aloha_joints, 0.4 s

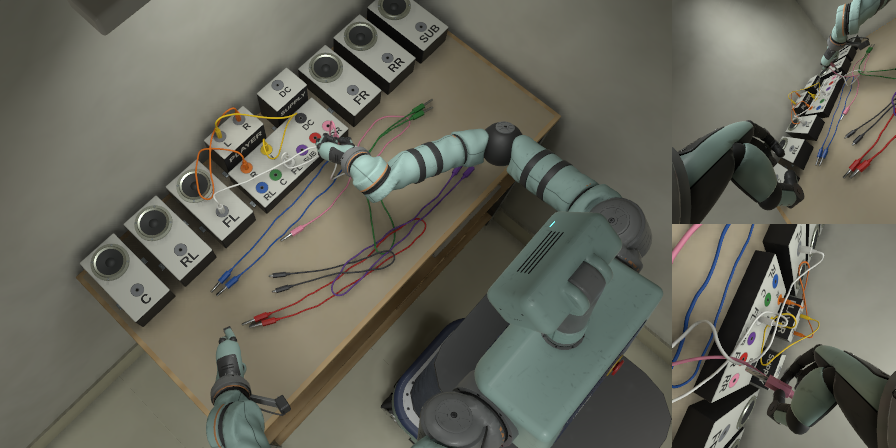R joints 76 30 -54 90 38 -105 40, 671 -93 140, 49 -68 -55, 81 59 -1, 2, tips 15 28 90, 16 48 92, 6 38 53. L joints 85 122 -77 119 138 -34 -19, 475 387 230, 23 -13 -97, -84 48 -26, 12, tips 14 -22 90, 14 -57 91, 5 -37 62. Torso joints 160. Base. Camera 216 390 1421, 23 -25 -94, -73 -68 0
[1.484, 2.137, -1.345, 2.084, 2.414, -0.586, -0.335, 0.15, 0.014, -0.022, 0.090, 0.014, -0.057, 0.091, 0.005, -0.037, 0.062, 1.334, 0.519, -0.949, 1.579, 0.661, -1.824, 0.701, 0.03, 0.015, 0.028, 0.090, 0.016, 0.048, 0.092, 0.006, 0.038, 0.053, 0.160, 0.000, 0.000, 0.000]

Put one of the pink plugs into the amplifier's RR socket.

[1.485, 2.138, -1.344, 2.084, 2.416, -0.588, -0.335, 0.16, 0.014, -0.022, 0.090, 0.014, -0.057, 0.091, 0.005, -0.037, 0.063, 1.389, 0.553, -1.089, 1.372, 0.484, -1.592, 0.647, 0.00, 0.018, 0.049, 0.077, 0.020, 0.029, 0.078, 0.006, 0.038, 0.053, 0.159, 0.000, 0.000, 0.000]
